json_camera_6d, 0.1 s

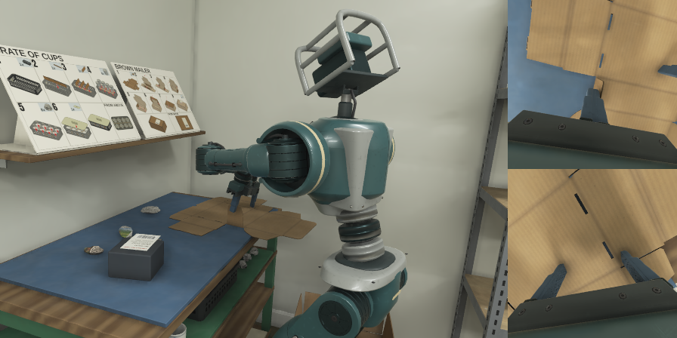R -47 170 1659, -19 93 32, 71 -9 70, 101. L -81 155 1432, -29 91 29, 45 -14 88, 0. Base. Camera 518, 6 -98 -19
{"right": {"position": [-0.047, 0.170, 1.659], "rotation": [-0.682, -0.359, 0.637, 0.706, -0.095, 0.702], "gripper": 0.101}, "left": {"position": [-0.081, 0.155, 1.432], "rotation": [-0.846, -0.384, 0.370, 0.450, -0.142, 0.882], "gripper": 0.000}, "base": [0.000, 0.000, 0.000]}

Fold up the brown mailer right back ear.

{"right": {"position": [-0.047, 0.181, 1.660], "rotation": [-0.682, -0.352, 0.641, 0.706, -0.091, 0.702], "gripper": 0.101}, "left": {"position": [-0.072, 0.168, 1.458], "rotation": [-0.845, -0.385, 0.371, 0.452, -0.143, 0.881], "gripper": 0.000}, "base": [0.000, 0.000, 0.000]}
